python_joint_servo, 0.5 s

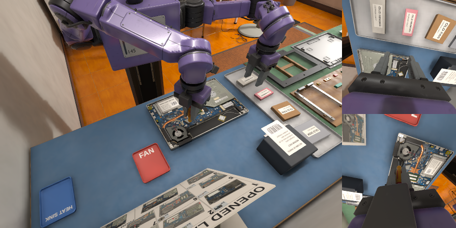R joints 131 -8 47 68 -5 -86 129, 519 58 936, 0 0 -100, -81 -58 0, 16. L joints 89 80 105 116 -38 -128 1, 429 360 922, 0 0 -100, 99 16 0, 50. Torso joints 632. Base. Camera 846 -97 1390, -60 16 -78, 31 95 -4
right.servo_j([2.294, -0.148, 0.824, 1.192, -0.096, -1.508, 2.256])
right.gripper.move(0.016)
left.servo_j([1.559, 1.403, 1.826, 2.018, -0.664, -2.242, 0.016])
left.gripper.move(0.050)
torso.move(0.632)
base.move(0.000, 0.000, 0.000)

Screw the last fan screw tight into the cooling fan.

right.servo_j([2.105, -0.005, 1.121, 1.204, -0.397, -1.676, 1.067])
right.gripper.move(0.000)
